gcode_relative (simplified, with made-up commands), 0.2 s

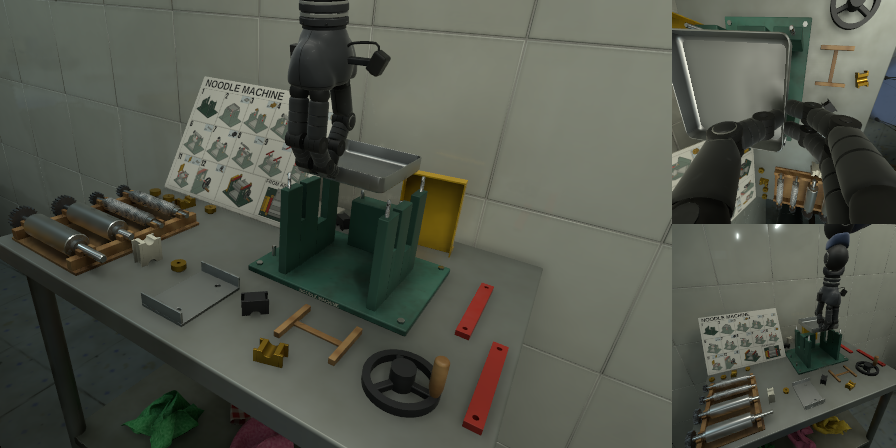R 643 -466 1025, 14 -8 -99, -86 48 -17, 0, tips 0 -10 176, 15 9 177, -15 9 177. Camera 60 -482 1193, 91 -1 -42, 3 -100 8

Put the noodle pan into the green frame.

G91 G1 X-0.8 Y-0.4 Z-13.2
